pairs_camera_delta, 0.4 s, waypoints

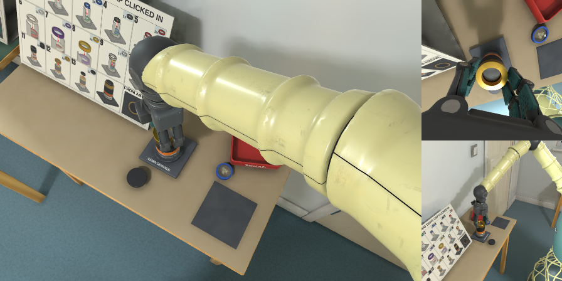R -99 -20 670, -8 40 91, 41 85 -34, 55. Camera 1460, 8 -41 -91

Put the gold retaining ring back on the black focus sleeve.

position x=+1 y=-1 z=+1 rotation rx=-2.7 ry=+12.9 rz=+27.6 grip=+13
